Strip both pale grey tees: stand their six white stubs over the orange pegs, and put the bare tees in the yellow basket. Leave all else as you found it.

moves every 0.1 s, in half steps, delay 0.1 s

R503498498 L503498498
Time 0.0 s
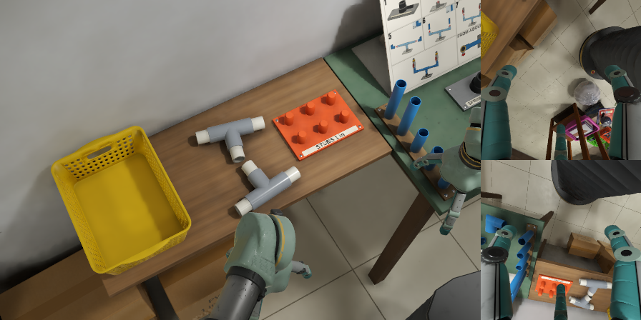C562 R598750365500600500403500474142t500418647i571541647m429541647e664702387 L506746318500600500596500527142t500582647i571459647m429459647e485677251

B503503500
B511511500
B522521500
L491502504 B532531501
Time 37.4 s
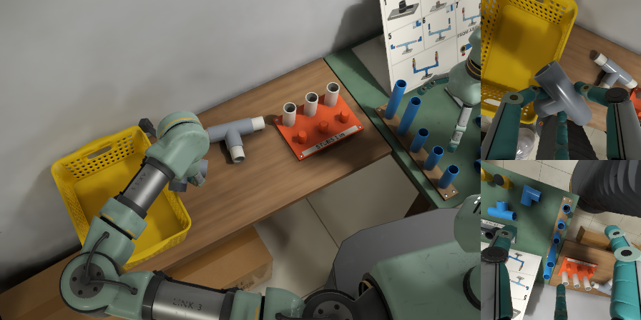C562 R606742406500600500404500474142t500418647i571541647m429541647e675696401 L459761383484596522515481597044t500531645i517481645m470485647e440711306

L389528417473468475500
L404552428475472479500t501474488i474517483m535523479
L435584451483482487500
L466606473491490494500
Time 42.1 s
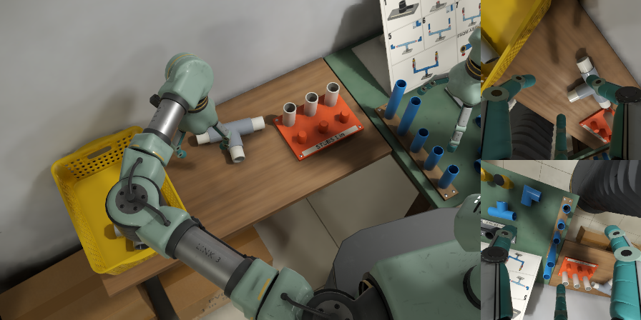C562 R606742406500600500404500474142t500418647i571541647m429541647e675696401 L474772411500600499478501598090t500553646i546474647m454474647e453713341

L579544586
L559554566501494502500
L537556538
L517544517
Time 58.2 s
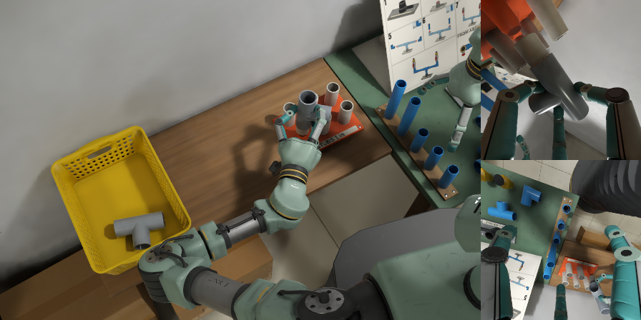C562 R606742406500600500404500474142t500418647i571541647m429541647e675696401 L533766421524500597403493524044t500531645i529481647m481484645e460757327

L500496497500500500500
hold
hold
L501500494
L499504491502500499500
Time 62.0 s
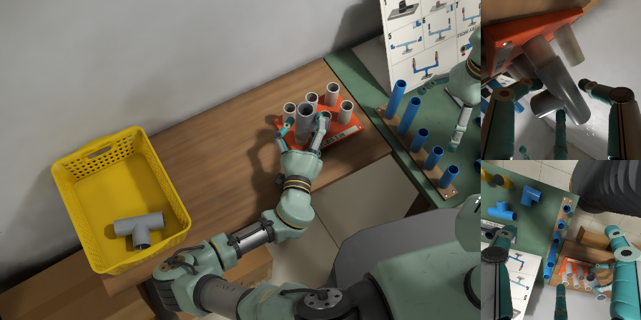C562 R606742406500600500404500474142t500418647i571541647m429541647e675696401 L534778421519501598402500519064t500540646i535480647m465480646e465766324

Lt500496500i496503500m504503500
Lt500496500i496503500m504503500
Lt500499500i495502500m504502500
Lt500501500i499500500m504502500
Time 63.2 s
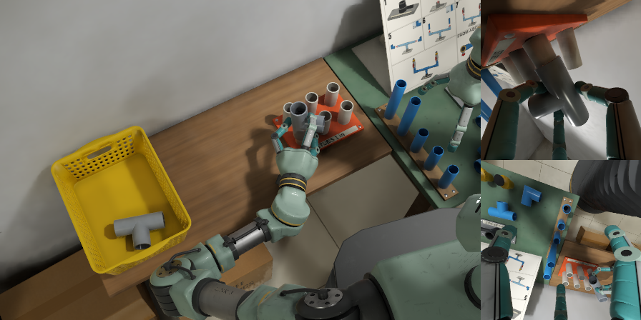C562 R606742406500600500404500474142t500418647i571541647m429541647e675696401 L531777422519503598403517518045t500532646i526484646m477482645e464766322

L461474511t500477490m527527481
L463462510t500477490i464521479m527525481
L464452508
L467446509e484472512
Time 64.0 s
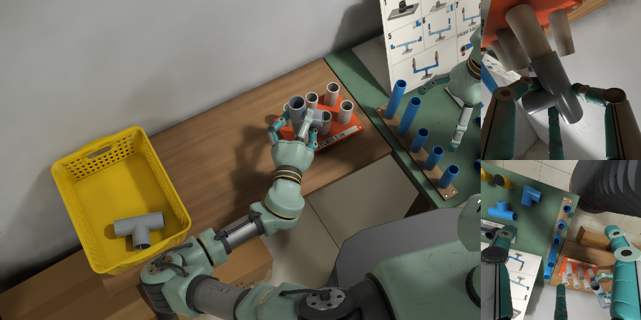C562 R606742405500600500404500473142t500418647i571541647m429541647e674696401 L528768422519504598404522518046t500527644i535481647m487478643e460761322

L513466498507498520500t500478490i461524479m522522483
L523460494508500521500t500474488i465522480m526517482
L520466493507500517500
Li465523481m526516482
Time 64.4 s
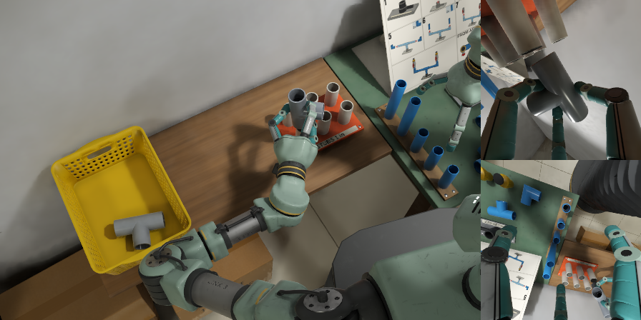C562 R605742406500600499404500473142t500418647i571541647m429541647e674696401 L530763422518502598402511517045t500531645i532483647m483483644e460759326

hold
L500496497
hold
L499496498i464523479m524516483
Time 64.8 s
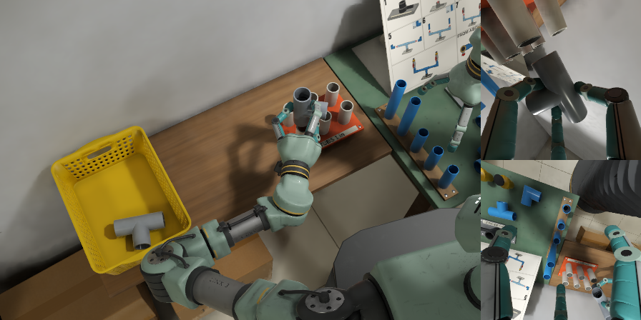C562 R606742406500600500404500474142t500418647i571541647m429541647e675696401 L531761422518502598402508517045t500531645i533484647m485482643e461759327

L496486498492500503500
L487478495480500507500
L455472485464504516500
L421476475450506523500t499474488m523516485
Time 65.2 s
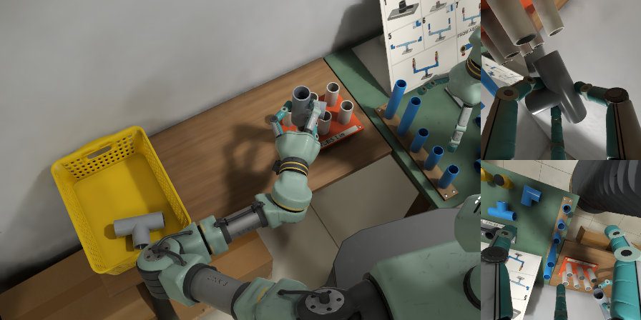C562 R606742406500600500404500474142t500418647i571541647m429541647e675696401 L530760422518508598402508517045t500531645i534485647m486482643e459756328

L388480467441510530500
L373486460436510531500
L368490459438512530500e443332438
L370492460439510529500e462358444
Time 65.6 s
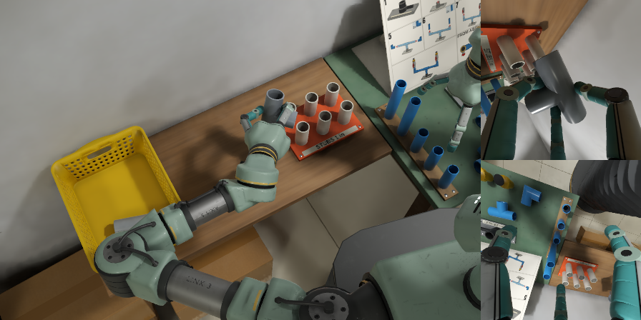C562 R606742406500600500404500474142t500418647i571541647m429541647e675696401 L514758417518539590402498521045t500531645i535485647m486482642e446731323

L372492462443512526500
L372494462441512525500t499474488i463523479m522516485
L367496462443514524500
L364498462445516522500
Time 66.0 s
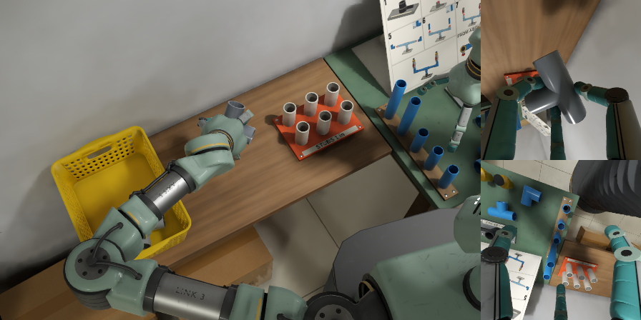C562 R606742406500600500404500474142t500418647i571541647m429541647e675697401 L488759409514573567405490530045t500531645i535485647m486481642e441710312

L362500459448516520500
L362502459451516518500
L359506458454516515500
L359508461456518514500
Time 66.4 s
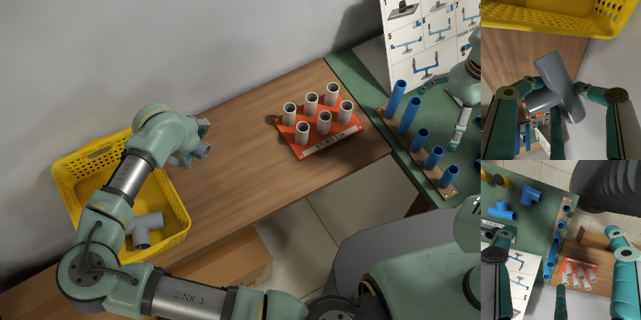C562 R606742406500600500404500474142t500418647i571541647m429541647e674697401 L466760403510589544409490540045t500531645i535485647m487481642e441704309

L359510461456518514500
L360510460456518514500e514488551
L369524461459516515500e517494562
L384546465463514514500t499474488m522515486
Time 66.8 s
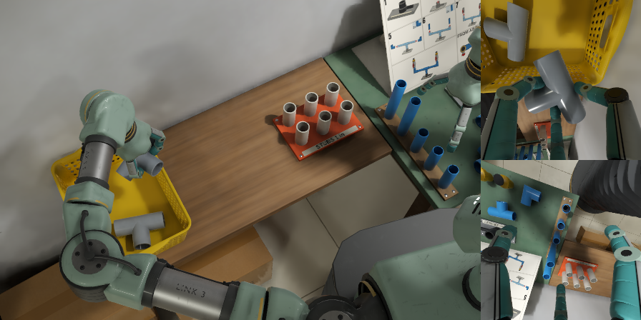C562 R606742406500600500404500474142t500418647i571541647m429541647e675696401 L438762394506599516415497552045t500531645i535486647m487481642e442702313

L413576474471510511500
L448604483
L479612491
L497608495
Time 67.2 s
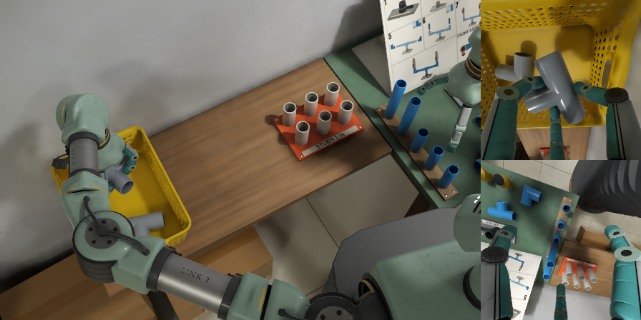C562 R606742406500600500404500474142t500418647i571541647m429541647e675696401 L424776390502600500418501557045t500531645i535486647m487481642e444706322

L500588497500500503500
L503568498
L503544498
L503522498t499474488m521516486
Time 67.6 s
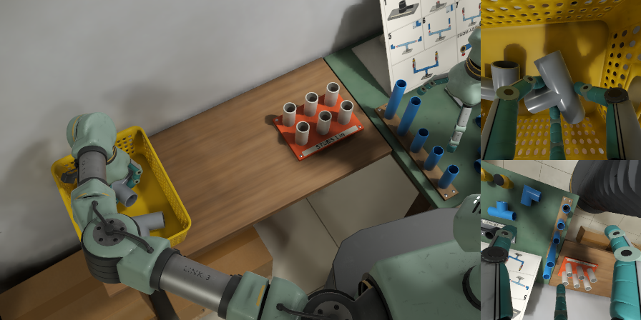C562 R606742405500600500404500474142t500418647i571541647m429541647e675696401 L423790389501600500418501557045t500531645i535486647m487481642e445714324

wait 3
Lt499474488
Lt499474488
Lt499474488i463523480
L506494498t499474488m521517486
Lt499474488
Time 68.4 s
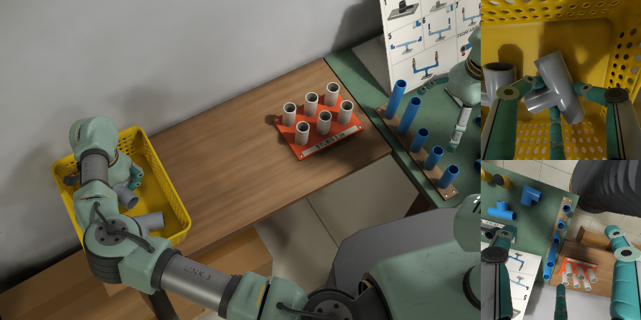C562 R606742406500600500404500474142t500418647i571541647m429541647e675696401 L423793389501600500418501557045t500531645i535486647m487481642e445716325

Lt499474488i463522480
Lt499474488
Lt499474488
L502496499t499474488
L502498499t499486495i480512493m511509494
L503502498t500500501i499500500m501500500
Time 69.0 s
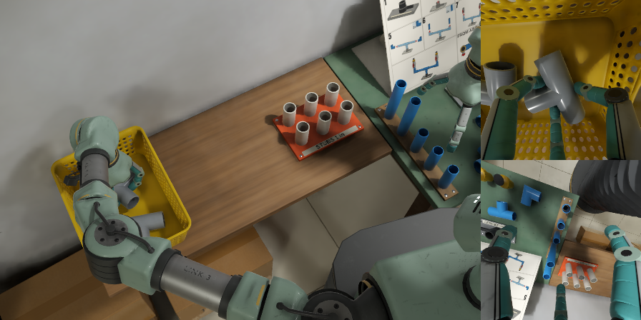C562 R606742406500600500404500474142t500418647i571541647m429541647e675696401 L424793389501600500418501557045t500531645i535486647m487481642e445716324

L503502498t500501500i501499500m499499500
L503502498t500502500i502499500m498499500
Lt500503499i502499500m497499500
L502496499t500509500i504496499m486496501
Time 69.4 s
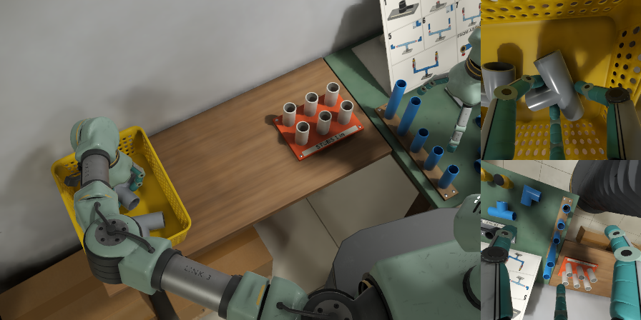C562 R606742406500600500404500474142t500418647i571541647m429541647e675696401 L424794389501600500418501557051t500534645i538484648m485479643e445716325

L502486499t500518501i511489499m473492503
L502472499i509490499m473494503e502482506
L503444498i505493499
L503412498m491500501
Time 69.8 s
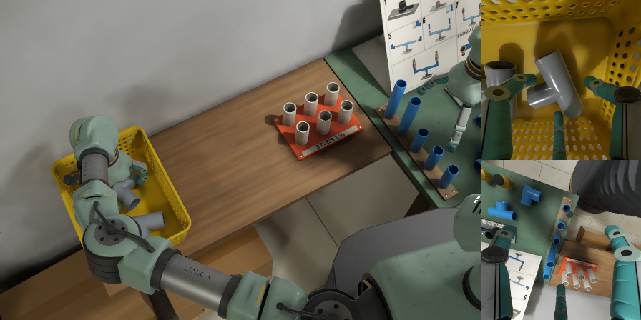C562 R606742406500600500404500474142t500418647i571541647m429541647e675696401 L424792390501600500418501557085t500550646i547475647m460473646e445715324

L503382498t500502500i499499500
L503366498
L503360498m499500500
L503364498
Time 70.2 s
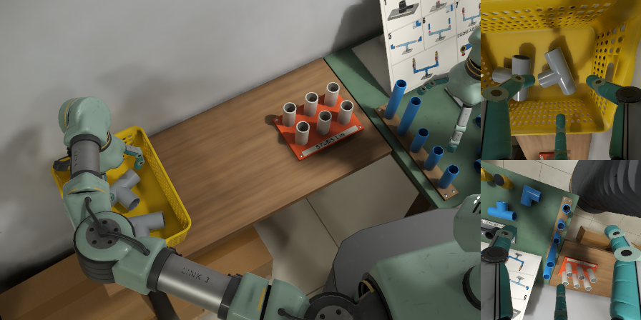C562 R606742405500600500404500474142t500418647i571541647m429541647e675696401 L424773389500600500418500557090t500553646i546474647m455473647e444707322

L502382499e511446512
L502410499
L502444499
hold
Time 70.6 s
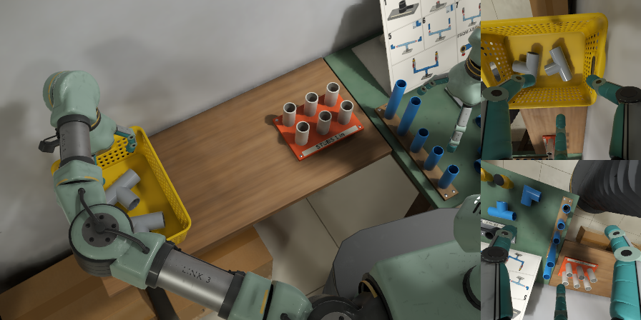C562 R606742406500600500404500474142t500418647i571541647m429541647e675696401 L424754389501600500418500557090t500553646i546474647m454473647e445698322

L503488498
hold
L503496498
hold
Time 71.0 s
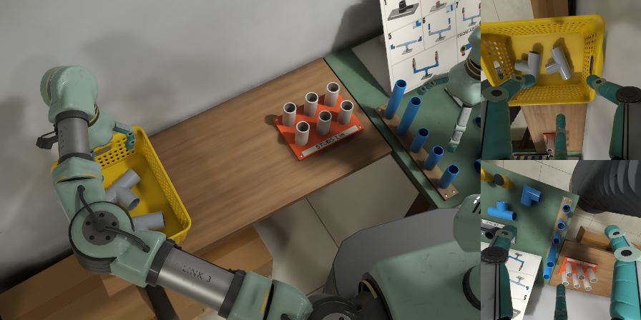C562 R606742406500600500404500474142t500418647i571541647m429541647e675696401 L424752390501600500418501557090t500553646i546474647m454473647e445696322

hold
hold
hold
hold
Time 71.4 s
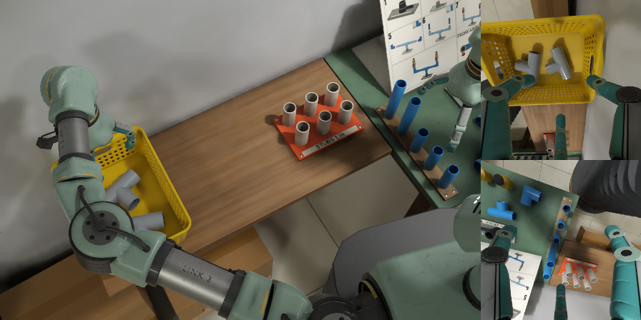C562 R606742406500600500404500474142t500418647i571541647m429541647e675696401 L424752390501600500418501557090t500553646i546474647m454473647e445696322

hold
hold
hold
hold
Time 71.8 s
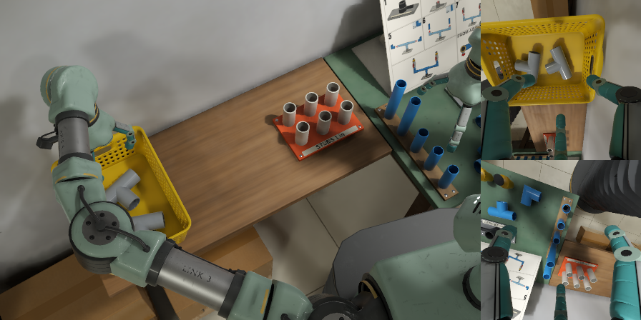C562 R606742406500600500404500474142t500418647i571541647m429541647e675696401 L424752390501600500418501557090t500553646i546474647m454473647e445696322

done
